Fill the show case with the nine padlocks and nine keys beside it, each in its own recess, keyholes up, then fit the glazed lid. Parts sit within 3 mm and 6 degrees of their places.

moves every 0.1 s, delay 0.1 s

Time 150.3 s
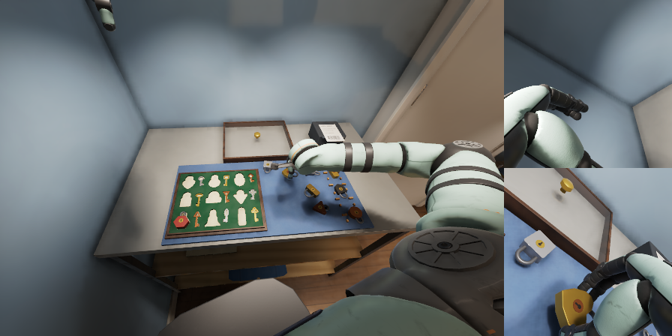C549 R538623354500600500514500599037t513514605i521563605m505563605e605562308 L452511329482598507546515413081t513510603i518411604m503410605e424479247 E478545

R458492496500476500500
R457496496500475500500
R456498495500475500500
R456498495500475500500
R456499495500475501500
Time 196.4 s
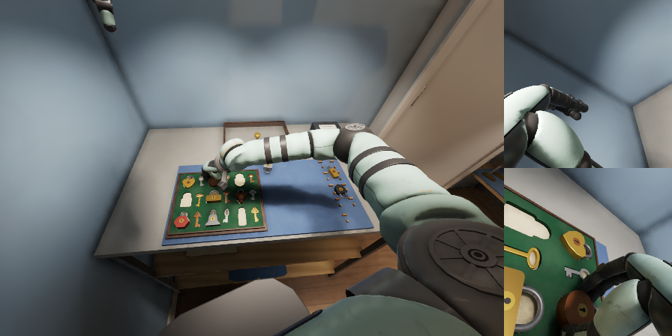C549 R471631349500600505413498549034t512515605i520561605m505561605e562567328 L453511329482598507546515413081t513510603i518411604m503410605e425479247 E478545

R500500499t500507499i500496499m500497499
Rt501500500i501500500m499500500
Rt500499500i500501500m499501500
Rt500498500i500501500m500501500
Rt500497500i500502500m500502500
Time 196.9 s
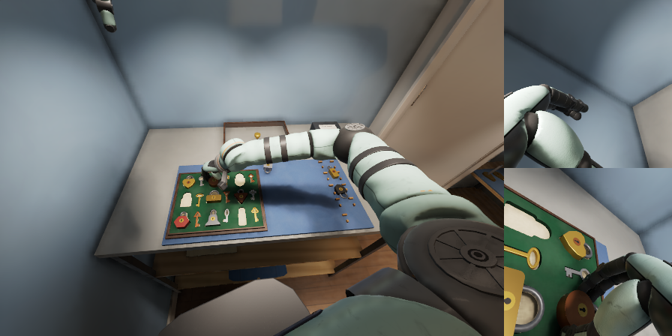C549 R471631349501600505413498549036t512514605i520562606m505563606e562567328 L452511329482598507546515413081t513510603i518411604m503410605e425479247 E478545

Rt500497500i500503500m500503500
Rt500493500i500507500m500507500
Rt500493500
Rt501493500
Rm500501500
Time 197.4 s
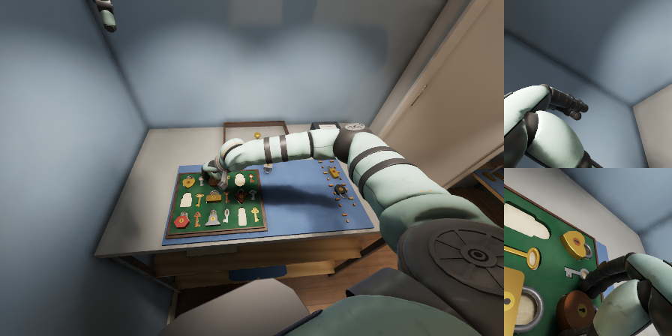C549 R471631349501600505413498549049t512508604i520570606m505570606e562567328 L453511329482598507546514413081t513510603i518411604m503410605e425479247 E478545

Rt501496500
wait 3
R500491499t500499500
R503482499
R515476500500497500500t500502500
R529476502499494500500t500503500
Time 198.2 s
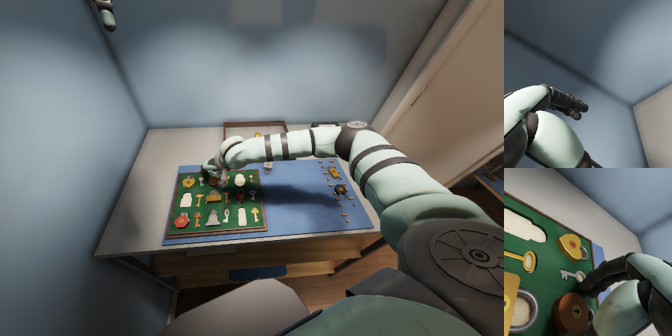C549 R471627349500600505413498549052t513506604i520570606m505570605e563565328 L453511329482598507546514413081t513510603i518411604m503410605e425479247 E478545

R545483504498492500500
R557491505499490500500
R562496505499488499500
R563498506498488499500
R563499506498489499500
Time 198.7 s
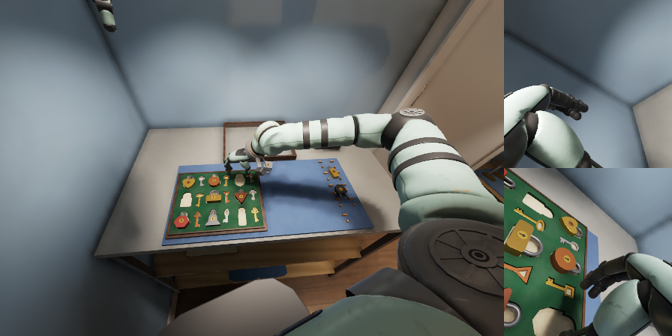C549 R496620351500600504406499534049t513508604i520570606m505570605e585554323 L453511329482598507546515413081t513510603i518411604m503410605e424479247 E478545

R563499506499489499500
R563499506499488500500
R564499506498488500500
R564499506498488499500
R563499506499488499500
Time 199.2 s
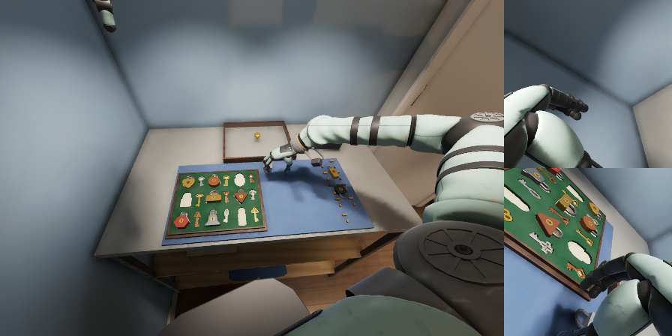C549 R531620355500600502401499513049t513508604i520570606m505570605e605549310 L452511329482598507546515413081t513510603i518411604m503410605e424479247 E478545

R563499506499488500500
R563499506499488500500
R562499506499489499500e506497492
R560499505500489499500
R552500504500490499500
